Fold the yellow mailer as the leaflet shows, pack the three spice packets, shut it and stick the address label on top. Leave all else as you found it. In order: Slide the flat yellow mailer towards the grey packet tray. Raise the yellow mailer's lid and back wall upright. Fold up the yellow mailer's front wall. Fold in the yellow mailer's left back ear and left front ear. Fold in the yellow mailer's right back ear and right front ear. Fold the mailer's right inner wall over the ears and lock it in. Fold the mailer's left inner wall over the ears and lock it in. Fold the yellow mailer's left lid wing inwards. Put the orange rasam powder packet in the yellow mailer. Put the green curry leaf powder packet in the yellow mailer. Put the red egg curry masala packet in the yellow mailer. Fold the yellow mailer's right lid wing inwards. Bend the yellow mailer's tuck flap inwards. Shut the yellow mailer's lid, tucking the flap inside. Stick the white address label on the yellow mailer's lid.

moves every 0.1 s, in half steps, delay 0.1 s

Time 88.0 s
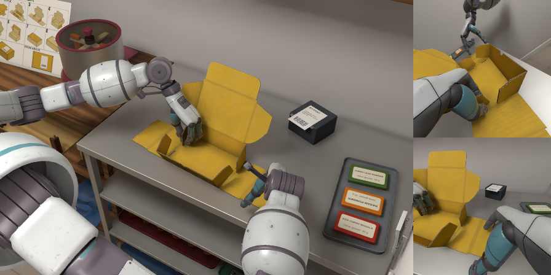C542 R533763482457587525557504582068t521498653i521618655m509554593e512717337 L478767546497600500418497558000t522451652i526434654m506435652e353728545

R490528515
R483514518
R481512518
R486502514i500499500
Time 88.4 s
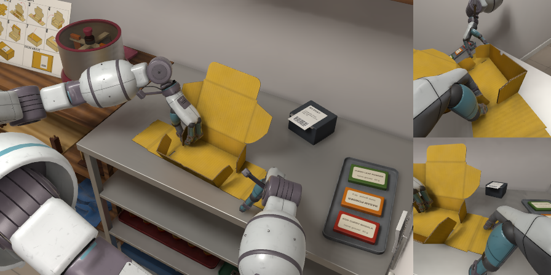C542 R532768484457587526557503582068t521498653i521619655m509554593e510720338 L478767546497600500418497558000t522451652i526434654m506435652e353728545

R492490512
R493472510
R491460513
R481454518499502497500
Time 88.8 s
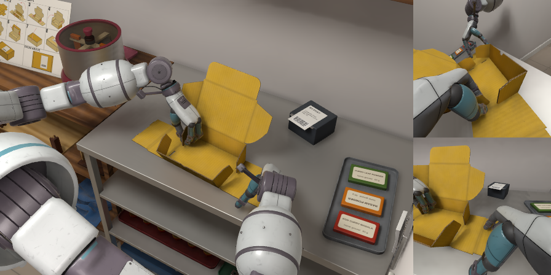C542 R529764486457587526557504582068t521498653i521618655m509554593e511720339 L478767546497600500418497558000t522451652i526434654m506435652e353728545

R475456524500502493500
R482474517500502493500
hold
hold
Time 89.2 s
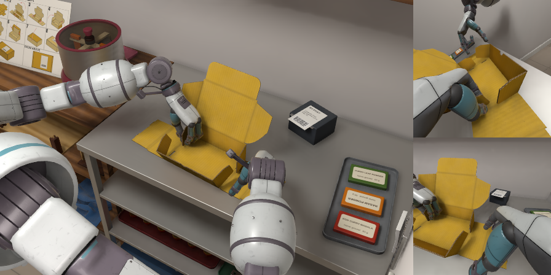C542 R524755489461588526559501581068t521498653i521618655m509554593e512719340 L478767546497600500418497558000t522451652i526434654m506435652e353728545

hold
hold
R504504505t500499500i500502500
Rt500495500i500506500
Rt500491499i500509499
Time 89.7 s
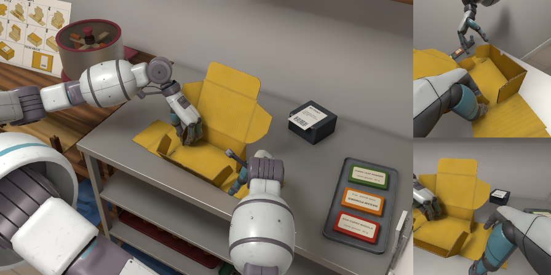C542 R524755489461588527558501581071t521496653i521621655m509554593e512719340 L478767546497600500418497558000t522451652i526434654m506435652e353728545

Rt500490498i500508498
hold
hold
Ri501501500
